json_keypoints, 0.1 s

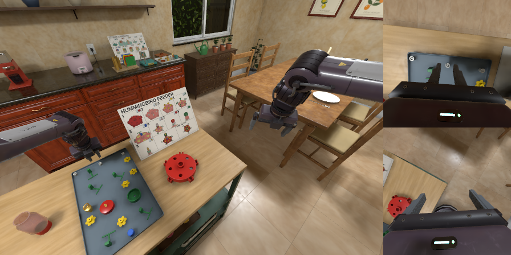R 549 -340 283, 27 -11 -96, -38 -92 0, 110. L 628 459 75, 20 14 -97, 57 -82 0, 30. Base. Camera 141 -5 678, 75 -5 -66, -7 -100 0
{"right": {"points": [516.4, -326.7, 398.2, 574.0, -279.7, 283.7, 524.0, -399.6, 283.1]}, "left": {"points": [603.9, 442.3, 191.1, 642.0, 438.0, 74.6, 613.6, 479.1, 74.5]}, "base": [0.0, 0.0, 0.000]}

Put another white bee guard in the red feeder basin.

{"right": {"points": [516.5, -327.2, 398.0, 574.1, -280.2, 283.6, 524.1, -400.2, 282.9]}, "left": {"points": [604.3, 441.8, 186.8, 642.7, 437.7, 70.5, 614.2, 478.8, 70.4]}}
